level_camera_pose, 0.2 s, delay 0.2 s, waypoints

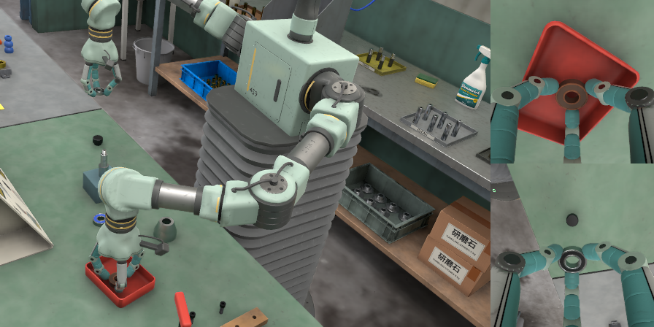R -285 698 1329, 0 100 0, -100 0 4, 26, tips 0 -20 147, 19 10 146, -18 10 146. L -121 856 801, 1 100 0, 31 0 -95, 36, tips 0 26 146, 23 -13 146, -22 -13 146. Base. Camera 874, 10 54 83, 98 -18 0
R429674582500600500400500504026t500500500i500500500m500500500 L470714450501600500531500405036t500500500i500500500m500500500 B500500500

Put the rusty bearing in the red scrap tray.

R429674582500600500400500503012t500521489i478485486m524484484 L470707450501600500530500405044t500505500i504498500m496498500
